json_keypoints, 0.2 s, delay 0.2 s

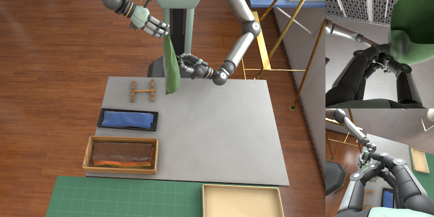R 643 -41 1207, 6 83 -56, 94 15 32, 0, tips 0 0 143, 23 -8 143, 0 12 151, -23 -5 143. L 591 28 987, -14 -91 40, 99 -16 0, 0, tips 0 6 144, 23 8 143, 0 -7 149, -23 4 143. Base. Camera 1451 35 1870, -54 -7 -84, -7 100 -4
{"right": {"points": [636.2, -140.1, 1274.5, 633.9, -42.4, 1204.2, 652.6, -39.4, 1210.6], "thumb": [0.0, -0.4, 142.9], "index": [23.0, -7.6, 142.9], "middle": [0.0, 11.9, 150.7], "ring": [-23.0, -4.5, 143.0]}, "left": {"points": [608.3, 136.7, 939.0, 601.0, 26.5, 987.0, 581.2, 29.6, 986.9], "thumb": [0.0, 6.2, 144.5], "index": [23.0, 7.9, 142.8], "middle": [0.0, -7.5, 149.4], "ring": [-23.0, 3.6, 143.1]}, "base": [0.0, 0.0, 0.000]}

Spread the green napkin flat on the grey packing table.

{"right": {"points": [633.9, -140.4, 1274.6, 632.3, -43.2, 1203.6, 651.5, -40.8, 1209.2], "thumb": [0.0, 10.6, 136.7], "index": [23.0, -7.2, 142.8], "middle": [0.0, -8.8, 141.9]}, "left": {"points": [607.1, 142.0, 942.7, 600.4, 30.5, 987.7, 580.6, 33.4, 987.6], "thumb": [0.0, -8.2, 137.1], "index": [23.0, 8.3, 142.5], "middle": [0.0, 8.6, 142.5], "ring": [-23.0, 3.8, 143.5]}, "base": [0.2, -0.1, 0.000]}
